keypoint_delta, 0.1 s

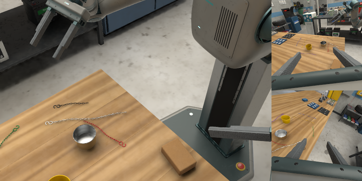R -282 561 696, -50 59 -63, -84 -17 51, 80. L 141 507 281, -84 41 36, 39 -1 92, 128. Camera 761, 0 74 68, 100 0 0

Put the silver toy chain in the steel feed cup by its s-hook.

R507512447477508519514528527 L500500500501500500501500500
